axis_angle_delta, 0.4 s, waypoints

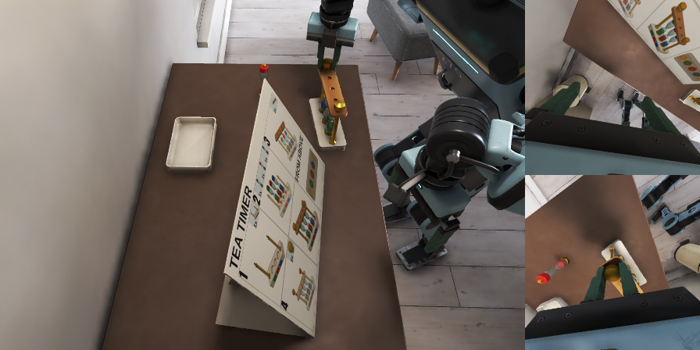R 422 -147 152, 0 0 -100, -81 58 0, 25. L 494 337 208, 0 0 -100, 0 -100 0, 110. Base. Camera 847 589 809, -19 -56 -80, -94 33 -1

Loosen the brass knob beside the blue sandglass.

right position: 0.0 0.0 0.0; rotation: 0.04 0.05 1.00 1.1; gripper: 1.6
left position: 0.0 0.0 0.0
base: 0.0 0.0 0.0
